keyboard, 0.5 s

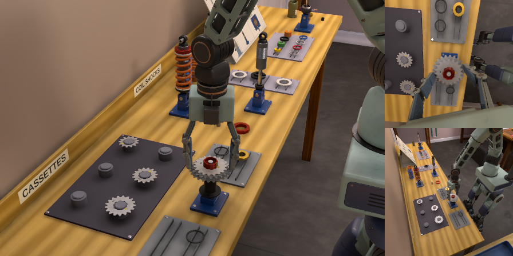R 39 687 970, 0 100 1, 100 0 -5, 85. Base. Camera 806, 0 53 85, 100 0 0

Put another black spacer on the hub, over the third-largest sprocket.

> a11 r35 s39 e5
